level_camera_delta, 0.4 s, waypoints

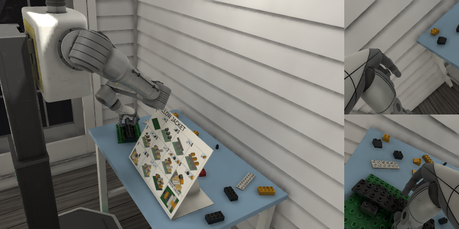R -187 785 1367, 1 99 11, 98 -3 22, 22, tips 15 24 122, 17 77 123, 7 47 77, -11 44 68. L -268 669 1672, 0 100 0, -93 0 -37, 51, tips 11 -5 134, 16 -97 135, 7 -47 80, -11 -43 72. Base. Camera 1572, 3 46 89, 100 -6 0

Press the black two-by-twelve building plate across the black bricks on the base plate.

R503501492499500501491t501506500i501494500m500500503r500499503 L500500500500500500499t500500500i500500500m500500500r500500500 B500500500
